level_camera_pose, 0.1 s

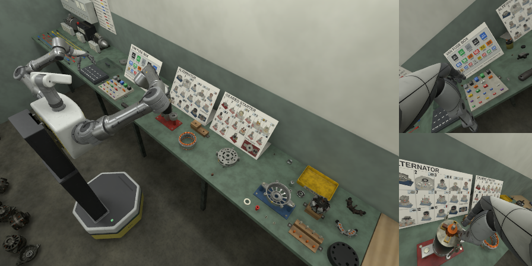R -222 1008 1185, 3 98 19, 100 -4 4, 5, tips 16 35 135, 17 66 136, 7 47 80, -11 43 71. L -826 949 1471, 0 100 0, -67 0 -75, 104, tips 9 10 133, 25 -112 135, 6 -113 135, -11 -113 131. Base. Camera 1254, 1 76 66, 100 -2 0
R444752546503598519600496504005t500500500i500500500m500500500r500500500 L293737618500600500433500425104t500500500i500500500m500500500r500500500 B500500500

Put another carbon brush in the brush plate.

R447744542504598518600496500005t500501499
